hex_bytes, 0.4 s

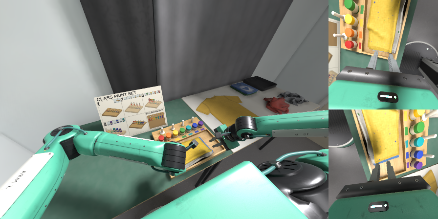R 271 540 331, -28 93 23, -37 -33 87, 20. L 49 525 231, 9 93 36, 38 30 -88, 31. Base. Camera 642, 0 66 75, 100 0 0

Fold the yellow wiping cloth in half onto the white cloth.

6F59276679E984D8519D76236AB6515F87FB7868B4800800800
